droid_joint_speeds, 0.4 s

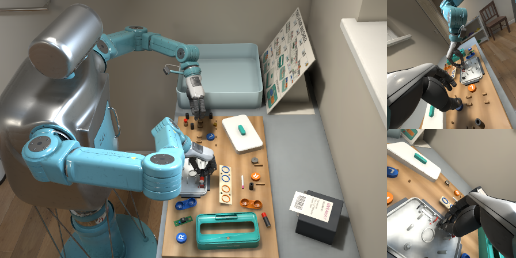R joints 101 16 -113 117 45 -80 112, 452 -22 68, 0 0 -100, 100 0 0, 9, tips 15 34 124, 24 57 125, 6 57 125. L joints 43 67 -38 120 99 -54 -28, 422 196 131, 0 -25 -97, -42 88 -23, 30, tips 15 -24 124, 23 -69 125, 6 -69 125. Torso joints 268. Base. Camera 513 -891 1067, -7 73 -68, 100 5 -5

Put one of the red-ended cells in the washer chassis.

[-0.08, -0.01, -0.05, -0.03, -0.09, 0.02, 0.02, 1.00, 0.000, 0.000, 0.000, 0.000, 0.000, 0.000, 0.000, 0.000, 0.000, 0.00, 0.00, 0.00, 0.00, 0.00, 0.00, 0.00, 0.69, 0.000, 0.000, 0.000, 0.000, 0.000, 0.000, 0.000, 0.000, 0.000, 0.000, 0.000, 0.000, 0.000]
